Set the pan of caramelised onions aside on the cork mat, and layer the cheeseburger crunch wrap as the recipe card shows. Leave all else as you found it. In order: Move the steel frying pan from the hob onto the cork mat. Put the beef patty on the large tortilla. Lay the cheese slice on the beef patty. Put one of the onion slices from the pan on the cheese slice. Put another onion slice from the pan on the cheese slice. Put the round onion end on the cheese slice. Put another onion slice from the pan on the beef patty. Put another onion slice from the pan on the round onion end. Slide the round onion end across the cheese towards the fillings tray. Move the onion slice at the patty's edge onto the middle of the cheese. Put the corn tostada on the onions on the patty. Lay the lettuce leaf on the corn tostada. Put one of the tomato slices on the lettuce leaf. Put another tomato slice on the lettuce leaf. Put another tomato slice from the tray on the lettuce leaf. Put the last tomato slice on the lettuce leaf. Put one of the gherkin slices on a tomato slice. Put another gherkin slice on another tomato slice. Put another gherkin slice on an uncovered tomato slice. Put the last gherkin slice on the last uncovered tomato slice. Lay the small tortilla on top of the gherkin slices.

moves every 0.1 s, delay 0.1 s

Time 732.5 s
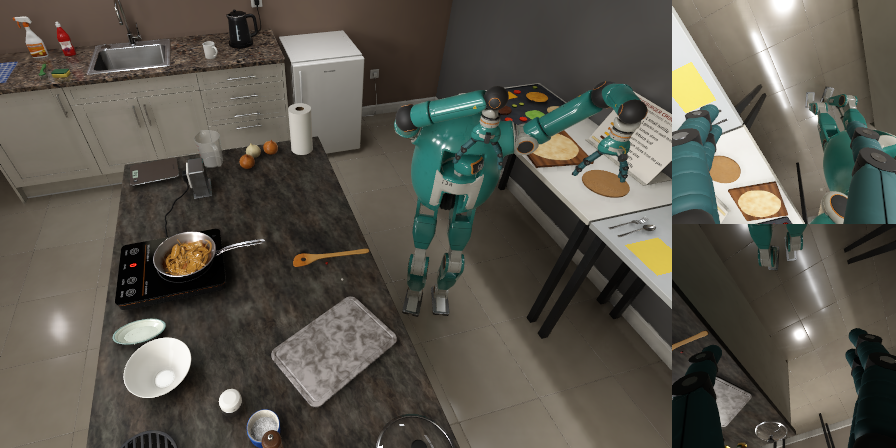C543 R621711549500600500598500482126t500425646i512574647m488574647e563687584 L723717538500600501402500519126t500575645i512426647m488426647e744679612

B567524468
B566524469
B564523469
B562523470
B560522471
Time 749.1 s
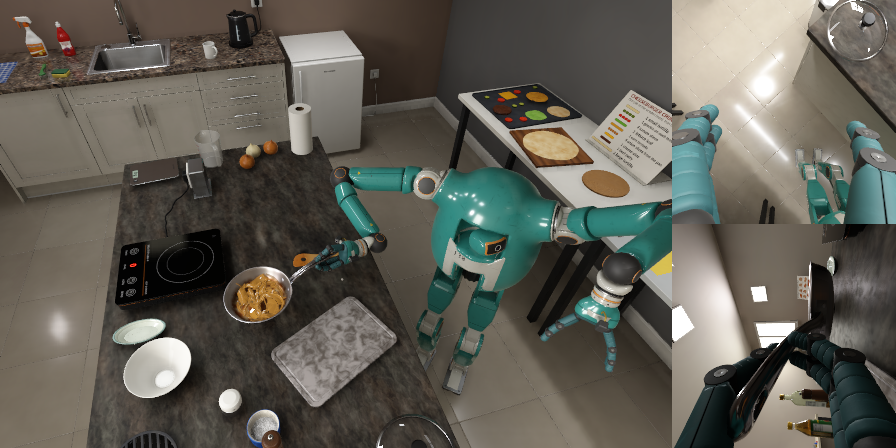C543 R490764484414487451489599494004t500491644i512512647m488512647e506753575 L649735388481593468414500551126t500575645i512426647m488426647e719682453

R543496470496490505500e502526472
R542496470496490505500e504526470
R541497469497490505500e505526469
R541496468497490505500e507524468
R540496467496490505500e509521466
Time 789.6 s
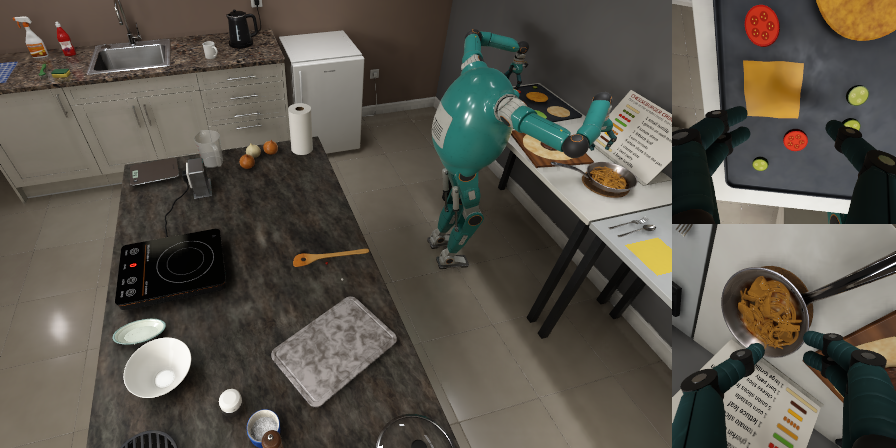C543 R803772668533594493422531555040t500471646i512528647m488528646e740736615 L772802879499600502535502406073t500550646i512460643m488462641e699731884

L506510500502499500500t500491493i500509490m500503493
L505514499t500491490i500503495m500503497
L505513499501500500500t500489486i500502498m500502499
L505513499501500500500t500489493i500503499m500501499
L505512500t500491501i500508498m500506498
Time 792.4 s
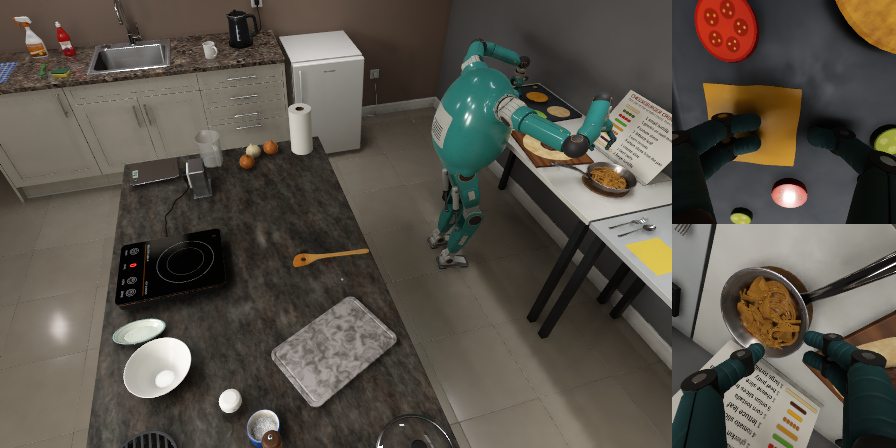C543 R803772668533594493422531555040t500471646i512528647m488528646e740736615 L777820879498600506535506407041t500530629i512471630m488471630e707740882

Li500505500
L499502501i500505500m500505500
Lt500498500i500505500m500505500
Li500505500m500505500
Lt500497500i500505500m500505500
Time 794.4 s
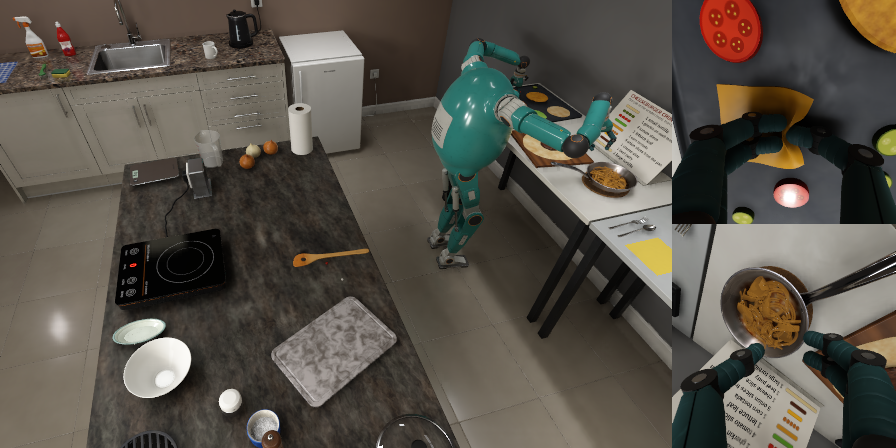C543 R803772668533594493422531555040t500471646i512528647m488528646e740736615 L777819879498600506536507407000t500510630i512494631m488491630e707740882

Lt500498498i500503499m500503500
L500503499t500496496i500504497m500505498
Lt500494496i500505497m500505498
Lt500495497
Li500505498
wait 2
L500494499
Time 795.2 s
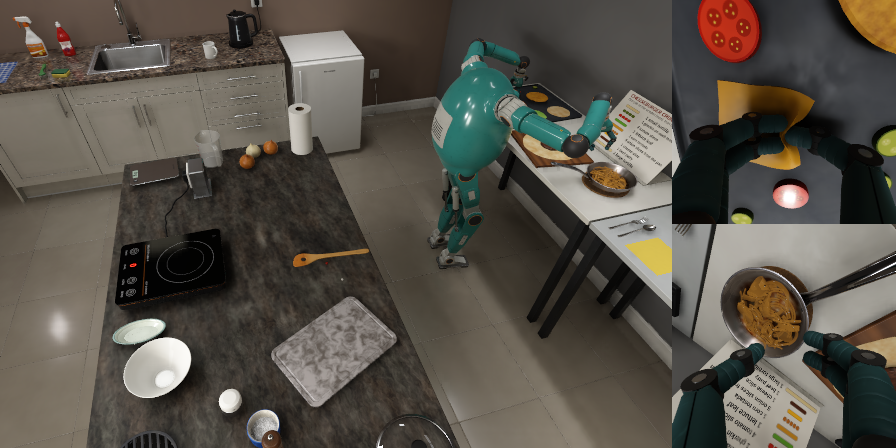C543 R803772668533594493423531555040t500471646i512528647m488528646e740736615 L777820879498600506536507407000t500510629i512495630m488494629e707740882

L500485499
L500476499
L500472496
L501473486
L502478473
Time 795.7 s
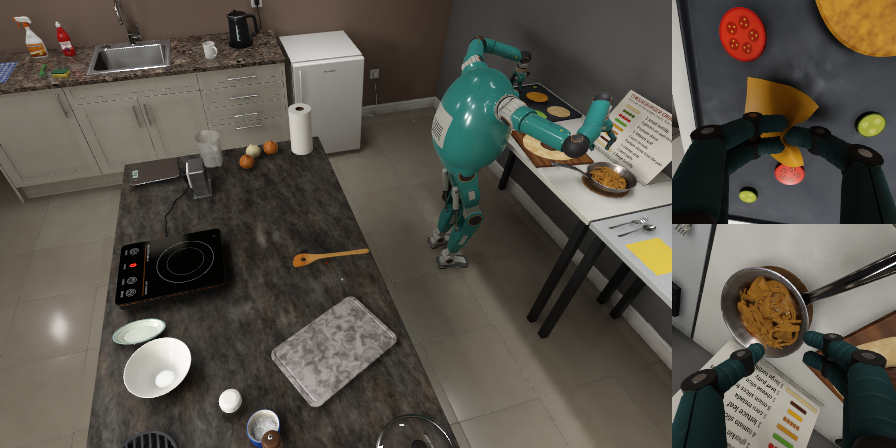C543 R803772668533594493423531555040t500471646i512528647m488528646e740736615 L777810878498600506535506407000t500510629i512495630m488494630e705736882

L502485458
L503489446499500500500
L504491441
L504492440499500500500e524503491
L504493441
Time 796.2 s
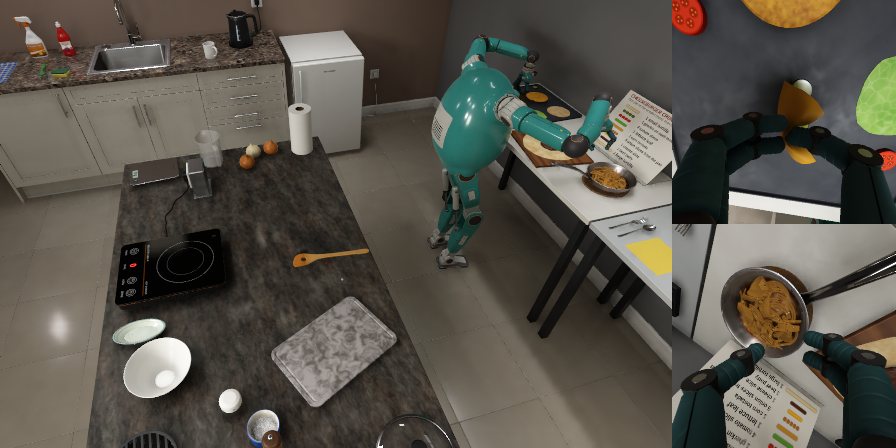C543 R803772668533594493423531555040t500471646i512528647m488528646e740736615 L778802854499600506536506407000t500510629i512495630m488494629e711736881

L504493441498500500500
L503495441
L503495440
L504496440
L504497440499500500500
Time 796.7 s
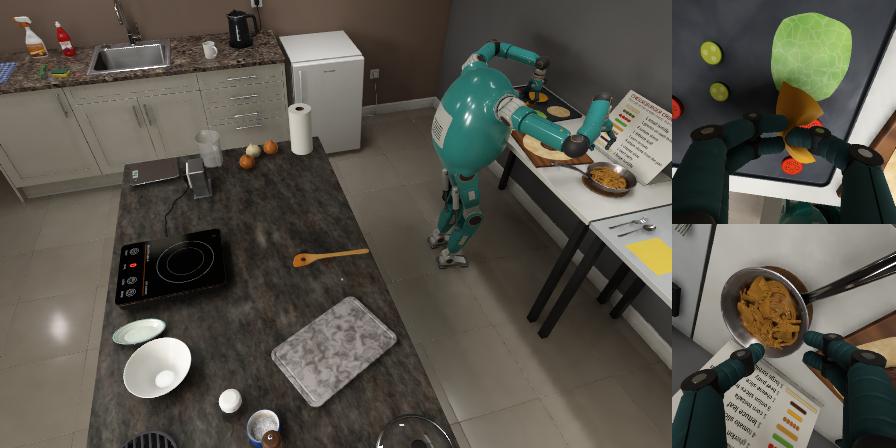C543 R803772668533594493423531555040t500471646i512528647m488528646e740736615 L780798821499600504536504407000t500510629i512495630m488494629e728739872

L503498440
L503499441498500500500
L504499441
L504499440
L504500440499500499500
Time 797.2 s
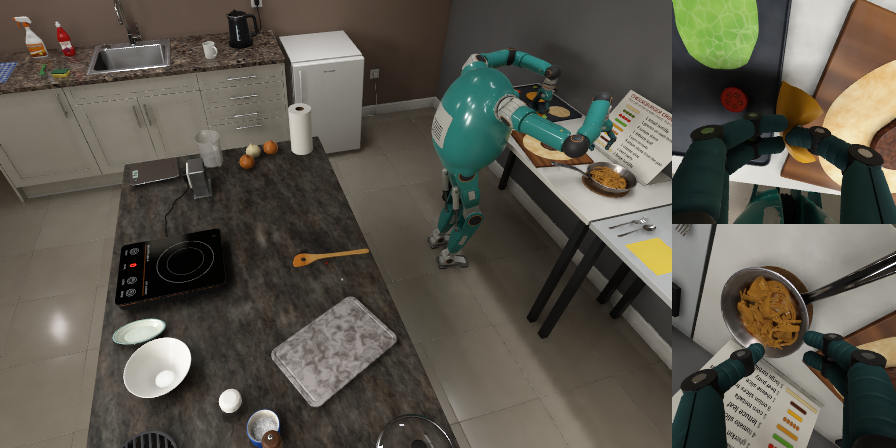C543 R803772668533594493423531555040t500471646i512528647m488528646e740736615 L783797785499600502535503407000t500510629i512495630m488494629e752744848

L503501441
L503500441498500500500
L503501443
L503501452
L502501464499500499500
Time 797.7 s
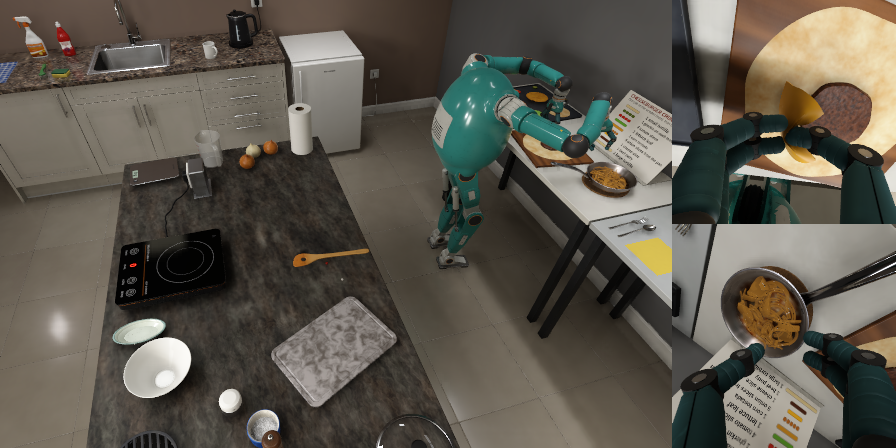C543 R803772668533594493423531555040t500471646i512528647m488528646e740736615 L784797755499600501536501407000t500510629i512495630m488494629e761745826

L501500481
hold
hold
hold
hold
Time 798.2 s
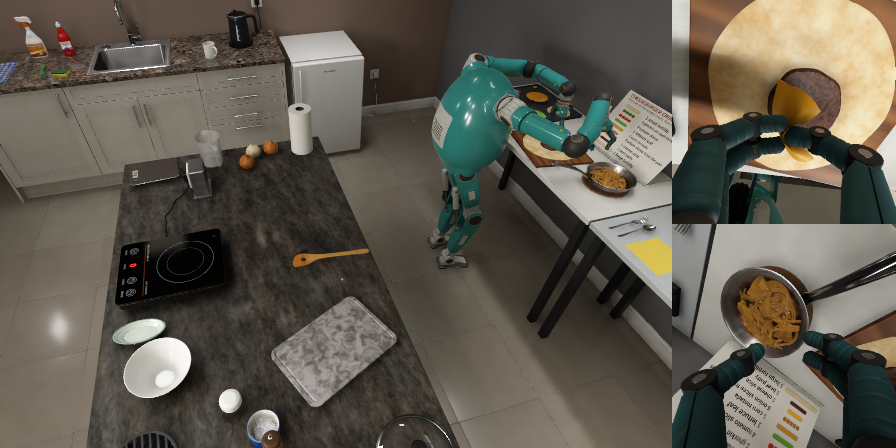C543 R803772668533594493422531555040t500471646i512528647m488528646e740736615 L785797746500600500536500407000t500510629i512495630m488494629e763745817

hold
hold
L501509496
L502518490
L503520486
L506517483
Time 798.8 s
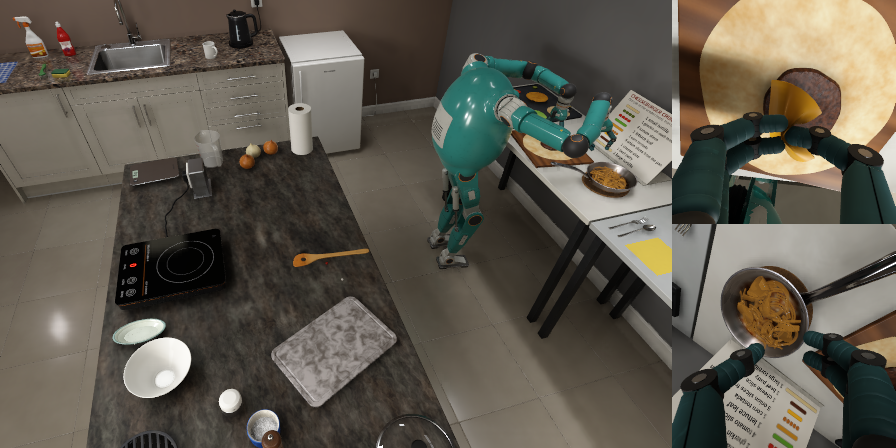C543 R803772668533594493422531555040t500471646i512528647m488528646e740736615 L785801744500600500536500407000t500510629i512495630m488494629e763747815

L507516482
L507515482
L506514483
L505513485
L504508490
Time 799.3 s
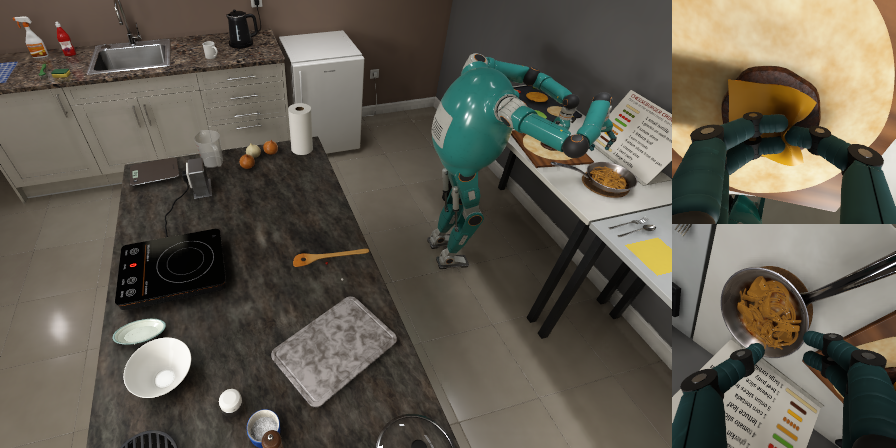C543 R803772668533594493423531555040t500471646i512528647m488528646e740736615 L789811733500600500535500407000t500510629i512495630m488494629e763751803

hold
L500500500
hold
Li500504498m500502499
Lt500502500i500497500m500495501
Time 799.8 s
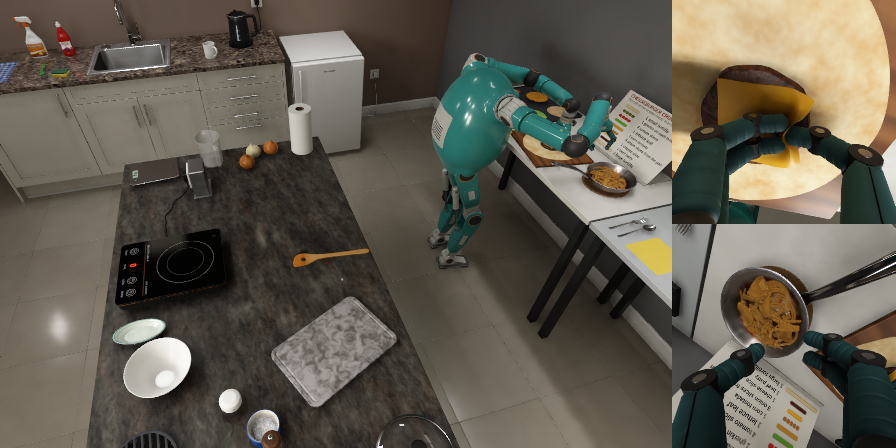C543 R803772668533594493422531555040t500471646i512528647m488528646e740736615 L790812732500600500536500407000t500510629i512495630m488494630e763751802

Lt500514502i500483502m500483503
Lt500523502i500476502m500475502
Lt500521501i500478501m500478501
Li500480500m500482500
Lt500505500i500484500m500487500
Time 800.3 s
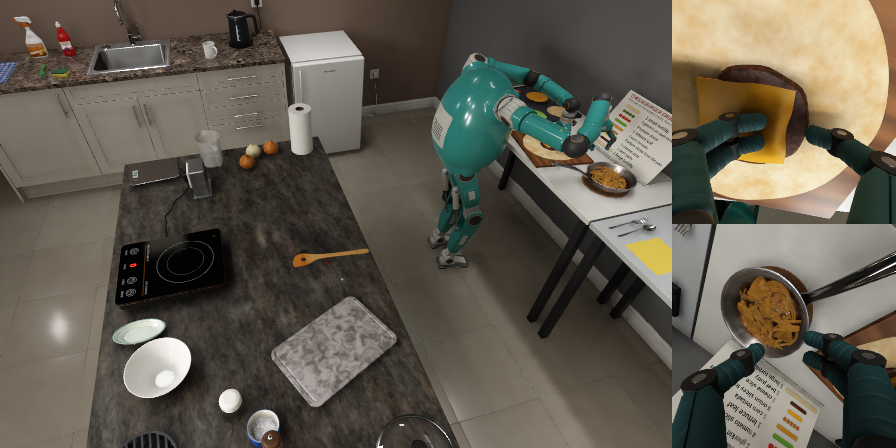C543 R803772668533594493422531555040t500471646i512528647m488528646e740736615 L790812731500600500536500407044t500532631i512472631m488470631e763751802

Li500488500m500491500
Li500492500m500494500
Lm500497501
Li500498501
Li500500501m500500501
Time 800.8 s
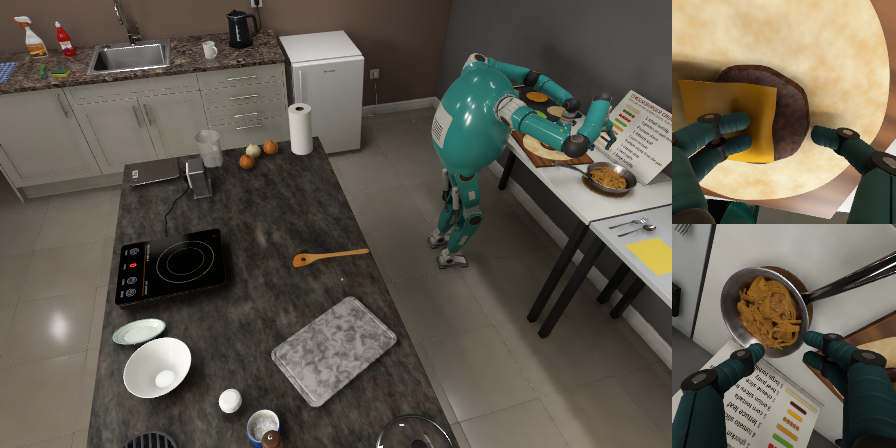C543 R803772668533594493422531555040t500471646i512528647m488528646e740736615 L790812732500600500536500407055t500534631i512461631m488462631e763751802

Li500502501m500501501
Li500503501m500502501
L500501499i500503501m500502501
L502499495500500500500i500504501m500503501
L504497490i500504501
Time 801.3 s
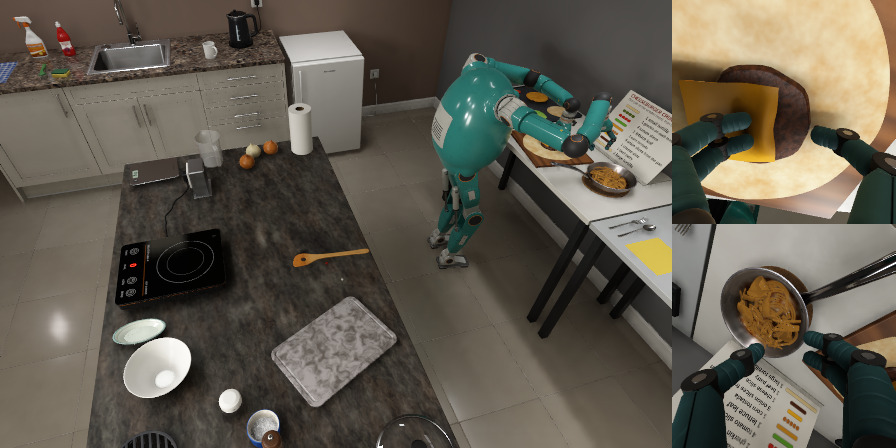C543 R803772668533594493422531555040t500471646i512528647m488528646e740736615 L790812731500600501536501407053t500534631i512463632m488464632e763751801

L504491489i500505500m500503500
L503483492i500502500
L501476494
L498473494
L496474493
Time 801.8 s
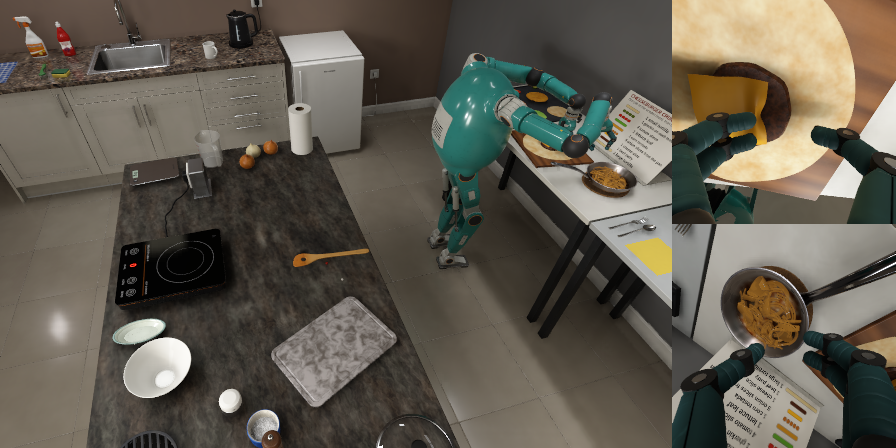C543 R803772668533594493423531555040t500471646i512528647m488528646e740736615 L791803727500600500536500407050t500534631i512467632m488467632e764747797

L495478493
L497488497
L499497499
hold
hold
L500500508492500497500
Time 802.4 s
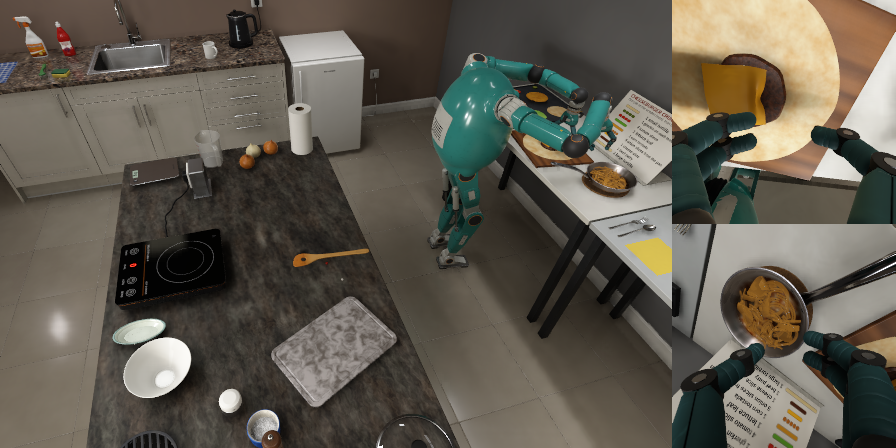C543 R803772668533594493422531555040t500471646i512528647m488528646e740736615 L789796725500600500536500407050t500534631i512467632m488467632e764742795

L499501515484500494500
L499506516484500494500
L499511512489500496500
L499517505494500498500
L500521501
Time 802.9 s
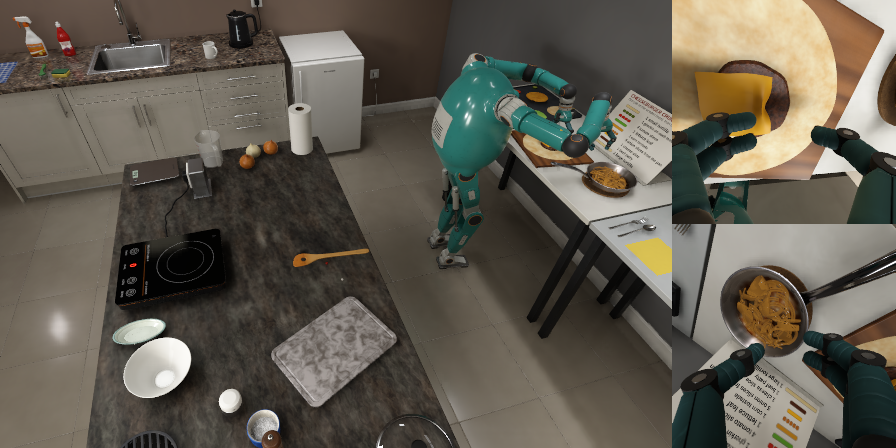C543 R803772668533594493422531555040t500471646i512528647m488528646e740736615 L789799730508597478535477409050t500534631i512467632m488467632e763749813

L500523500
L500522500
L501516498
L503509496
L504504493
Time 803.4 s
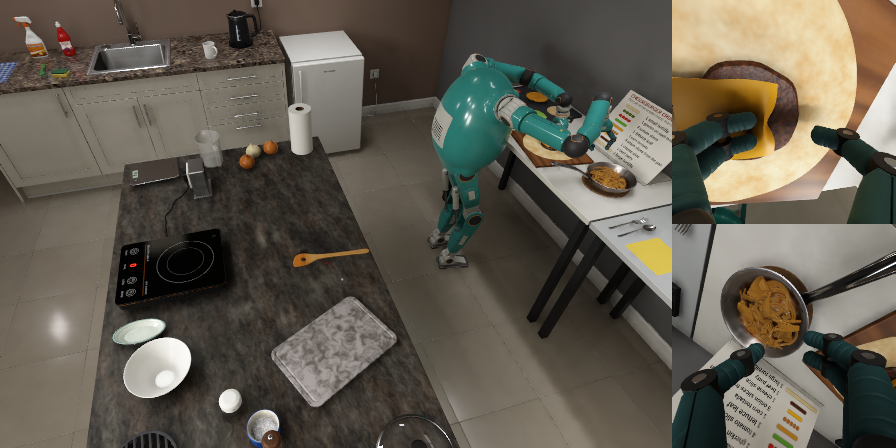C543 R803772668533594493422531555040t500471646i512528647m488528646e740736615 L789809730508597478535476409050t500534631i512467632m488467632e762755814

L505502492
L505501492
L505501492i500501500
L503497495
L501492498501500500500
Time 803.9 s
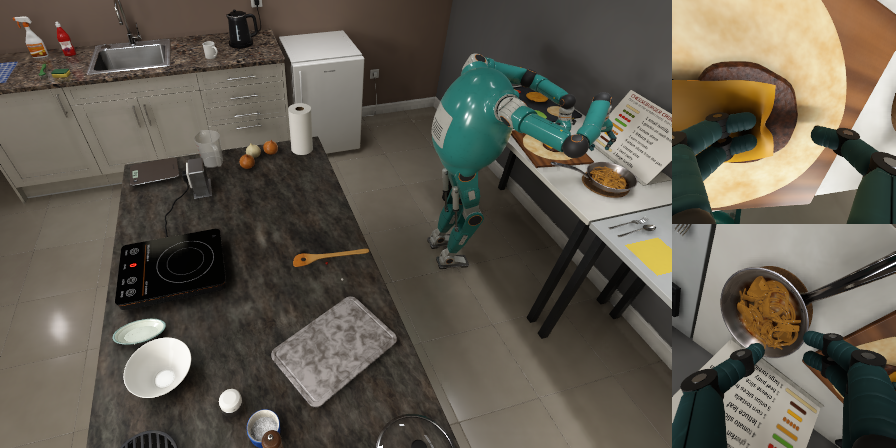C543 R803772668533594493422531555040t500471646i512528647m488528646e740736615 L792810726508597478535477409050t500534631i512467632m488467632e762755810

L501485499506500502500
L501479497512500505500
L501478495515500506500
L501481496514500505500
L500488498508500503500
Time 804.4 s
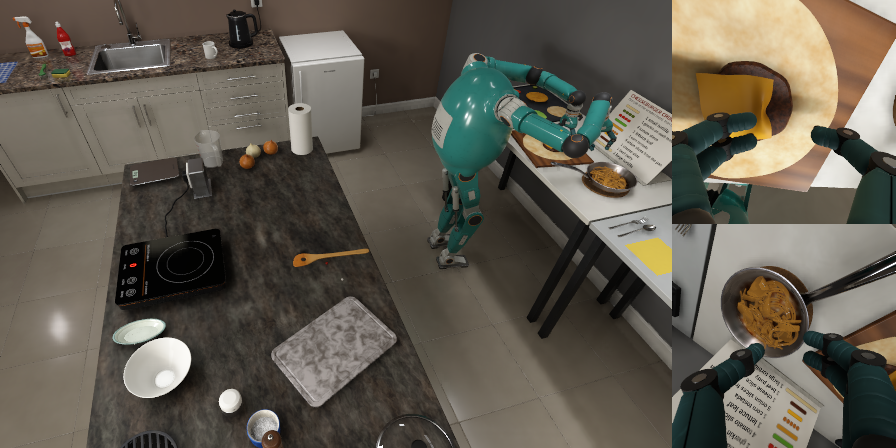C543 R803772668533594493423531555040t500471646i512528647m488528646e740736615 L792800725502600496536496407050t500534631i512467632m488467632e764746799

hold
hold
hold
Lt500501500i500499500
Lt500509504i500490505m500491505
Lt500532508i500468510m500468510
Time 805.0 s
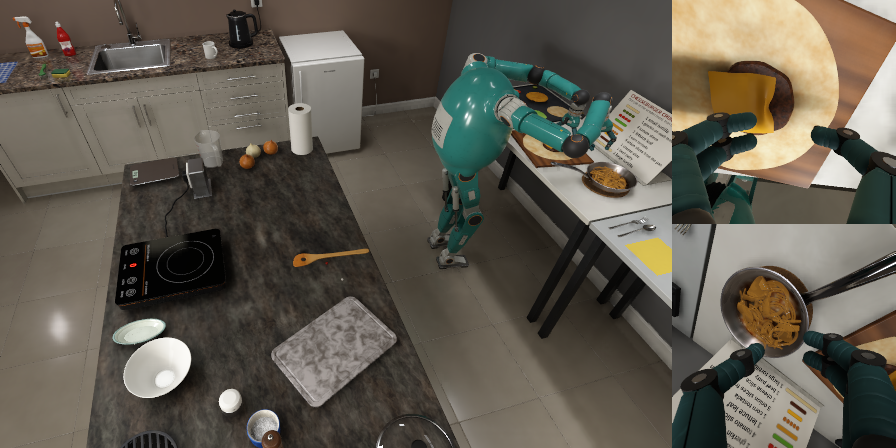C543 R803772668533594493422531555040t500471646i512528647m488528646e740736615 L792798725500600500536500407051t500534631i512467632m488467632e764743794

Lt500552502i500445503m500445503
Lt500553493i500444492m500443492
Lt500539486i500464488m500464488
Li500481490m500482490
Lm500493495
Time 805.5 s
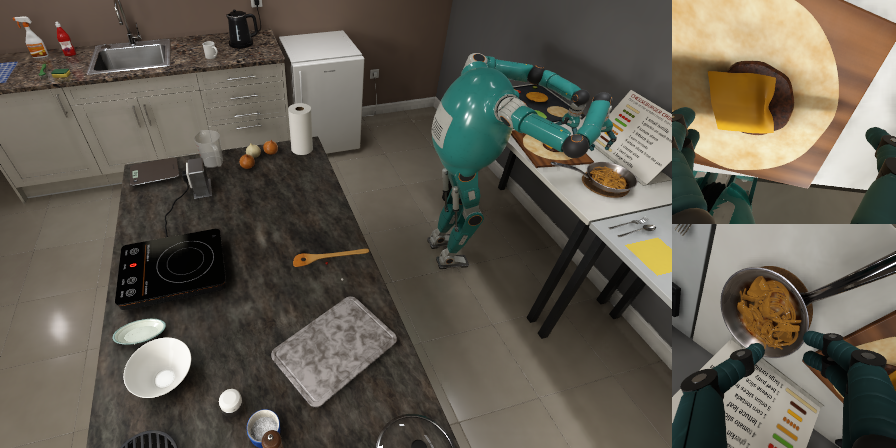C543 R803772668533594493422531555040t500471646i512528647m488528646e740736615 L792798725500600500536500407126t500594631i512405634m488404634e764743794

hold
L500500502501500500500
L496500514506500502500
L493500527511500505500
L491502534514500506500
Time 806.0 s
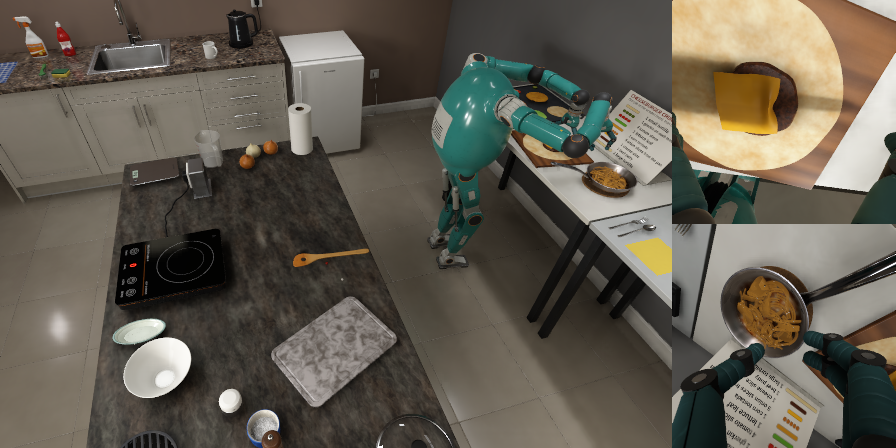C543 R803772668533594493422531555040t500471646i512528647m488528646e740736615 L792798728499600504536504407126t500602626i512397629m488397629e764742795

L491505533515500505500e501491505
L494513521510500503500e501496503
L498520508e500506501
L499524502500500501500
L500523501
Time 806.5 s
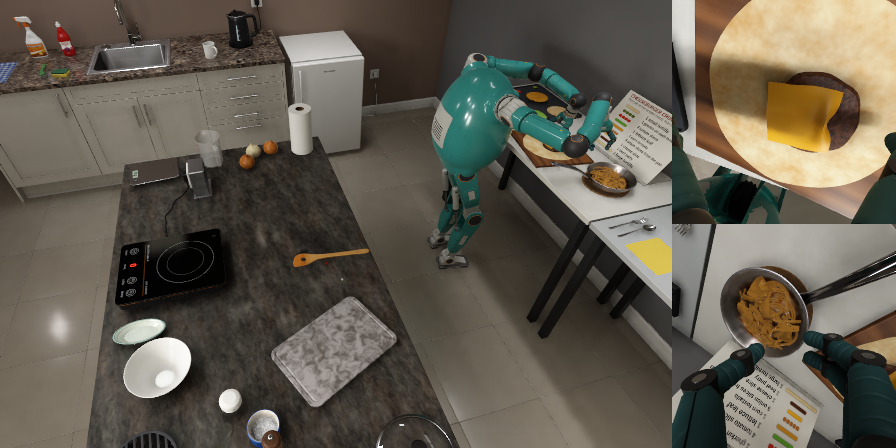C543 R803772668533594493422531555040t500471646i512528647m488528646e740736615 L788804741492597523535525410126t500602626i512397629m488397629e765741797

L499516503
L497508506
L496503507
L496501508
L497498506
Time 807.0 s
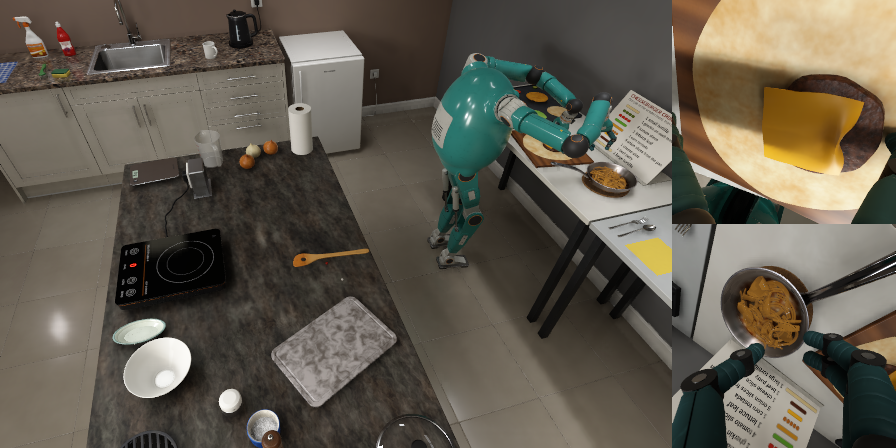C543 R803772668533594493423531555040t500471646i512528647m488528646e740736615 L787811744491597523535524409126t500602625i512397629m488397629e764745801

L499493503500500500500
L500484502494500498500
L499477502488500496500
L499475504486500494500
L498477504486500495500
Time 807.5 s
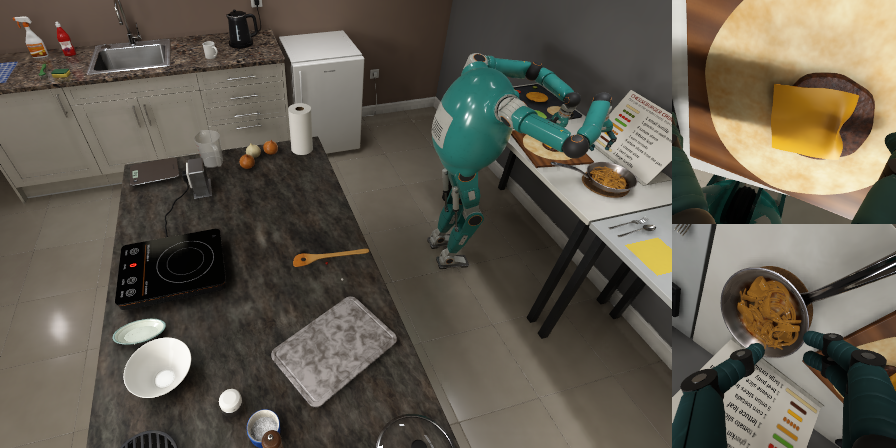C543 R803772668533594493422531555040t500471646i512528647m488528646e740736615 L786805745495599514535515408126t500602625i512397629m488397629e765743808

L499486502491500497500
L500495500
hold
hold
Rm500501501
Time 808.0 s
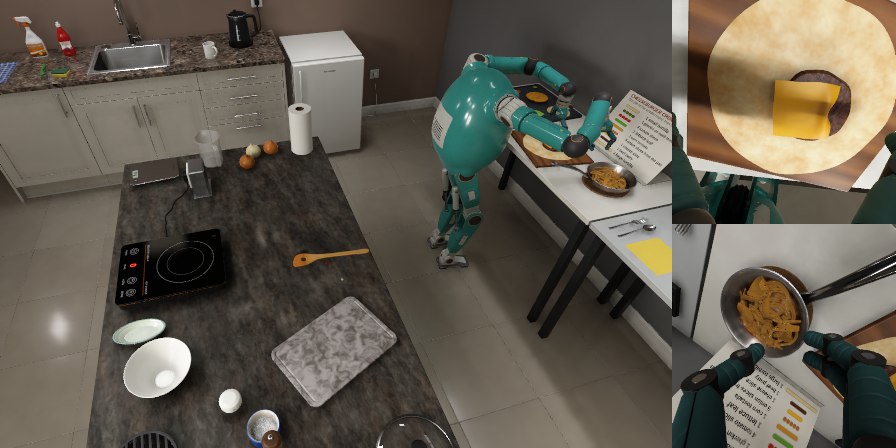C543 R803772668533594493422531555040t500471646i512528647m488528646e740736615 L786798746500600500536500407126t500602625i512397629m488397629e764741818

Rt500493502i500507502m500507503
Rt500478504i500522503m500521504
Rt500465502i500534502m500535502
Rt500462498i500534499m500536498
Ri500526497m500527496
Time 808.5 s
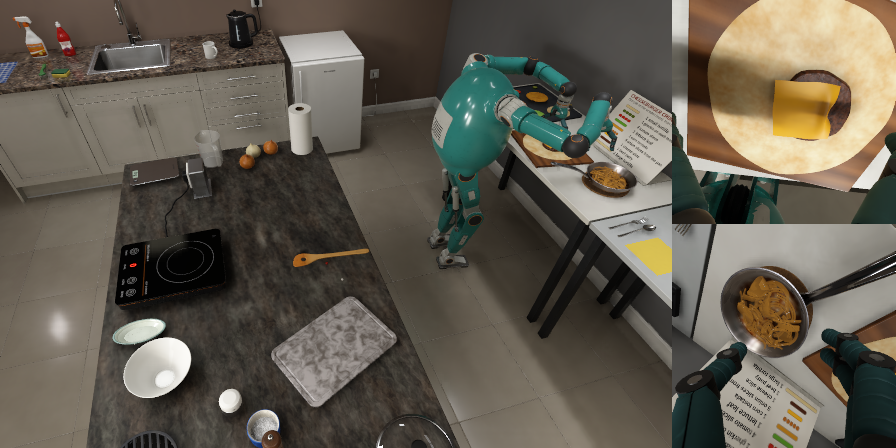C543 R803772668533594493422531555092t500445650i512553650m488554651e740736615 L786798746500600500536500407126t500602625i512397629m488397629e764741817

Rt500485496i500515496
Ri500507498
Rt500498499i500503499
Rt500504500i500496500m500496500 L500500502t500496504i500505503m500505503
R503502500500501501500t500513500i500488500m500488500 L502499511t500488510i500514508m500514508
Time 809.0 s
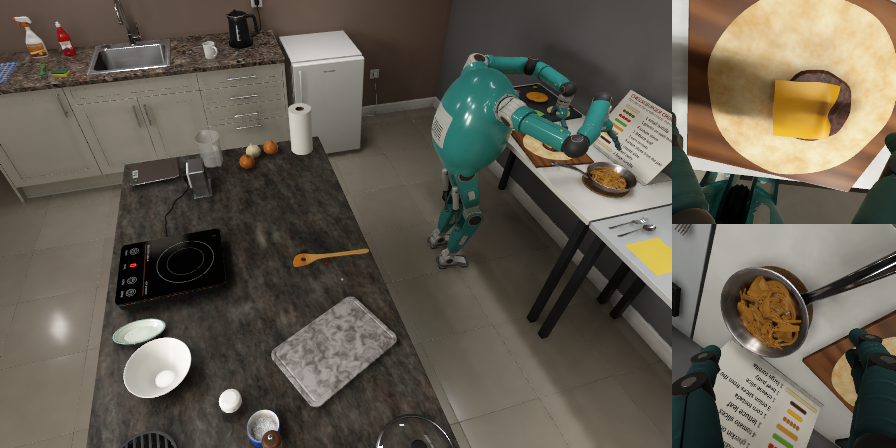C543 R803772668533594493422531555126t500426646i512572647m488573647e740736615 L786798746500600500536500407126t500601626i512398630m488399630e764741818

R505503499501503502500 L504499523t500488510
R507504499501504502500t500510499i500490499m500490499 L505499534t500488510i500510506m500511507
R509505499501505502500t500507499i500489499m500490499 L506498541t500494505i500506504
R511507499502506503500t500506500i500489500m500489500 L507497545t500493504i500505502m500506503
R512507498502507503500t500506500i500488500m500488500 L508497546t500496502i500503502m500503502
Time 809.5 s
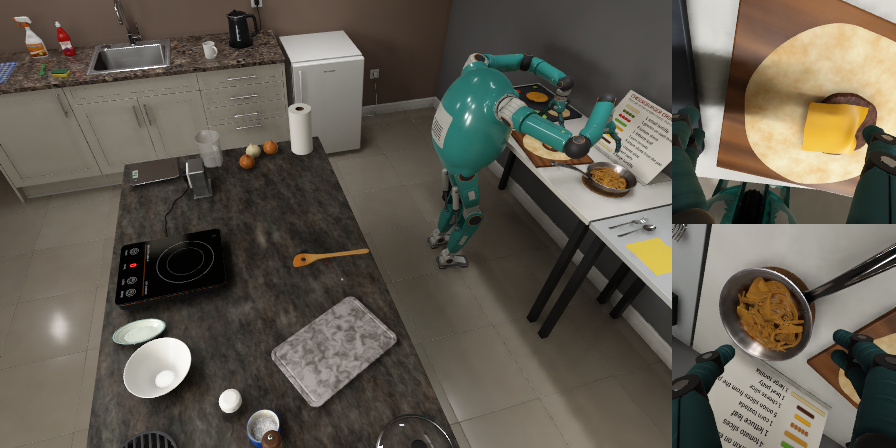C543 R807774667529595493425527561098t500441645i512555646m488556647e743738616 L788797762500600500536500407126t500587638i512413639m488413639e761741830

R512507497502507503500t500507500i500487496m500488498 L508498546t500492504i500505503m500505503
R512507497502507503500t500508500i500488493m500488494 L507498545t500483508i500513506m500512506
R512508498501507504500t500508500i500486486m500487488 L507498545t500501500i500501501m500501501
R513508498501507504500t500508498i500490487m500488486 L507497546t500498501i500504502m500504502
R513507498502507503500t500509494i500496493m500496493 L507497546t500509496i500495498m500495498
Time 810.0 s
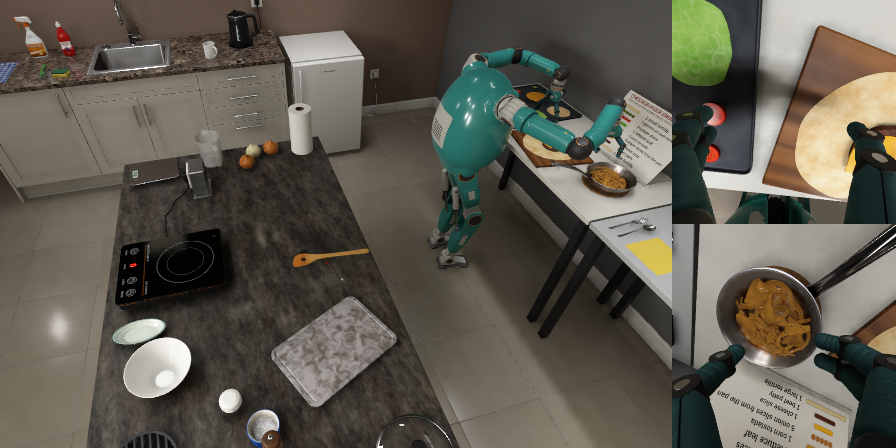C543 R814779666520598493434519572064t500452645i512533634m488534636e750743621 L793796791500600500536500407126t500579643i512420643m488421643e750739852

R512508497502507503500t500509491i500498497m500497495 L508497545
R512508497502507503500t500511488 L508498545
R513508498502507504500t500511493m500499499e509500508 L507498545
R513508498502507504500t500512499i500492497m500493497e509495507 L507498545
R513507498502507503500t500498501i500500499m500500499e508497507 L508497546
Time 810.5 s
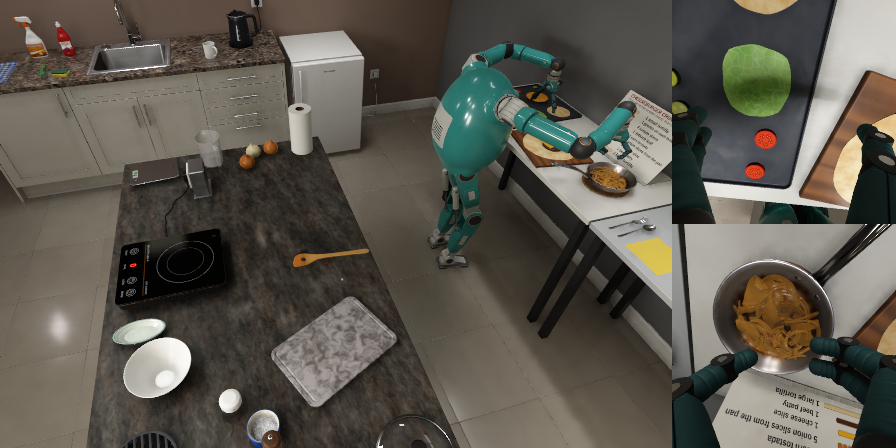C543 R821783664513599494443512581043t500469633i512530630m488530631e755744625 L797794816500600500536500407126t500584640i512418641m488417642e739736863

R512508498502507503500t500499497i500501500 L507498545500500500500
R513506497502507503500t500496497m500503501 L508496545
R512509497502507504500t500500497i500502501 L507499546
R512508498501507503500t500500498 L507498546
R512506498501507503500 L508497545
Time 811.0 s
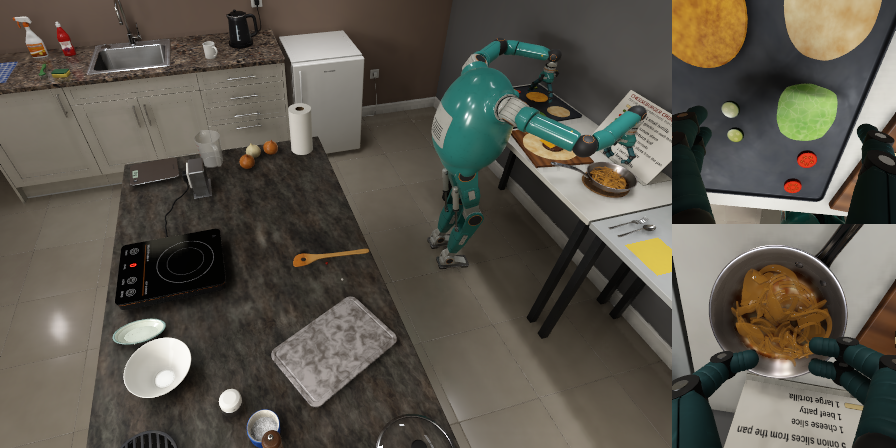C543 R828788663505600497454505589046t500468631i512531631m488531631e760746631 L801793841499600500536500407126t500584640i512418641m488417642e732735869

R512507497502506503500 L507497545
R510507498502505502500 L507498544
R508505499501505502500 L507498542
R507504499500504502500 L505498534
R505503499501503501500 L504499525
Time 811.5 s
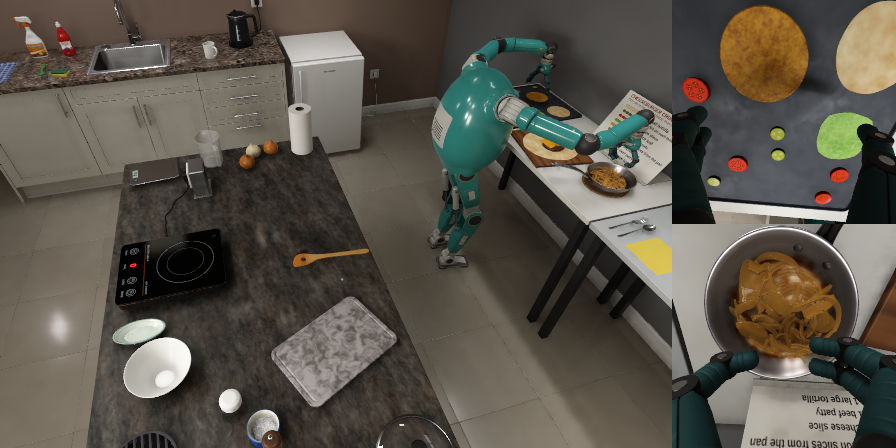C543 R833791662500600499463501593046t500468630i512531631m488531631e765747636 L804792864499600500536500407126t500584640i512418641m488417642e730734870

L503499513
R501501499500500500500
hold
hold
R499501503500495500500t500503500i500496500m500496500
